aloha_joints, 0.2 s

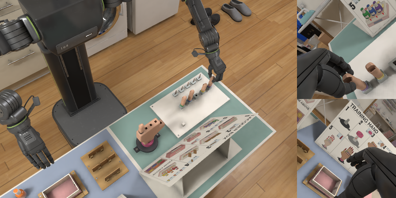R joints 127 81 -117 121 -105 67 -138, 480 -339 1045, 0 0 -100, 100 0 0, 81, tips 13 -10 103, 18 89 104, 3 90 105, -11 90 102, -24 88 86. L joints 104 74 -124 92 76 -34 27, 549 438 888, 0 0 -100, -100 1 0, 12, tips 13 -27 104, 21 -52 106, 5 -52 106, -8 -33 53, -18 -33 48. Torso joints 698. Base. Camera 921 -295 1880, -39 36 -85, 62 78 4
[1.808, 1.286, -2.164, 1.597, 1.333, -0.596, 0.469, 0.15, 0.013, -0.027, 0.104, 0.021, -0.052, 0.106, 0.005, -0.052, 0.106, -0.008, -0.033, 0.053, -0.018, -0.033, 0.048, 2.213, 1.416, -2.045, 2.104, -1.829, 1.165, -2.400, 1.00, 0.013, -0.010, 0.103, 0.018, 0.089, 0.104, 0.003, 0.090, 0.105, -0.011, 0.090, 0.102, -0.024, 0.088, 0.086, 0.698, 0.000, 0.000, 0.000]

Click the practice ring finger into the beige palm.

[1.867, 1.314, -2.128, 1.626, 1.367, -0.685, 0.429, 0.00, 0.014, -0.045, 0.098, 0.018, -0.042, 0.102, 0.005, -0.043, 0.101, -0.008, -0.033, 0.051, -0.017, -0.033, 0.047, 2.213, 1.417, -2.045, 2.105, -1.829, 1.165, -2.400, 1.00, 0.013, -0.010, 0.103, 0.018, 0.089, 0.104, 0.003, 0.090, 0.105, -0.011, 0.090, 0.102, -0.024, 0.088, 0.086, 0.698, 0.000, 0.000, 0.000]
